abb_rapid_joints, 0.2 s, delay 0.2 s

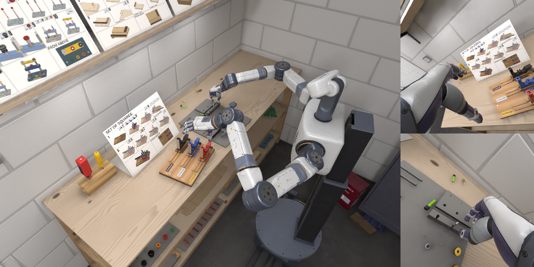R joints 91 51 -96 86 59 -63 59, 678 -322 84, 0 0 -100, 96 -26 0, 11, tips 15 28 125, 15 65 126, 6 44 74, -10 40 66, -21 39 60. L joints 114 63 -80 111 73 -81 48, 559 279 362, 26 0 -97, -97 0 -26, 96, tips 15 12 123, 21 -106 124, 4 -106 125, -13 -107 122, -28 -104 102. Torso joints 666. Base. Camera 216 1123 1253, 26 -67 -70, -93 -36 -1
T_ROB_R: MoveAbsJ [90.7,50.6,-95.7,85.7,59.4,-63.1,59.4], vmax, fine, tool0;
T_ROB_R: g_MoveTo 10.9;
T_ROB_R: Set_thumb [15.0,28.3,124.5];
T_ROB_R: Set_index [14.9,64.7,125.6];
T_ROB_R: Set_middle [6.4,43.7,74.3];
T_ROB_R: Set_ring [-9.9,39.9,65.7];
T_ROB_R: Set_little [-21.1,39.3,59.9];
T_ROB_L: MoveAbsJ [114.3,62.6,-79.6,111.0,73.0,-81.2,48.4], vmax, fine, tool0;
T_ROB_L: g_MoveTo 96.0;
T_ROB_L: Set_thumb [15.1,12.0,123.1];
T_ROB_L: Set_index [21.1,-105.7,124.2];
T_ROB_L: Set_middle [4.0,-106.3,125.3];
T_ROB_L: Set_ring [-12.6,-106.9,121.6];
T_ROB_L: Set_little [-28.2,-104.4,102.2];
Set_torso [666.2];
Set_base [0.0,0.0,0.0];

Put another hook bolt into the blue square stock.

T_ROB_R: MoveAbsJ [87.8,48.6,-96.1,84.8,56.7,-61.5,62.2], vmax, fine, tool0;
T_ROB_R: g_MoveTo 11.2;
T_ROB_R: Set_thumb [15.1,28.1,124.5];
T_ROB_R: Set_index [15.5,64.9,125.7];
T_ROB_R: Set_middle [6.3,43.7,74.2];
T_ROB_R: Set_ring [-9.9,39.9,65.8];
T_ROB_R: Set_little [-20.7,39.3,59.9];
T_ROB_L: MoveAbsJ [114.4,62.6,-79.6,111.2,73.0,-81.3,48.4], vmax, fine, tool0;
T_ROB_L: Set_thumb [15.0,12.0,123.1];
T_ROB_L: Set_middle [3.9,-106.2,125.3];
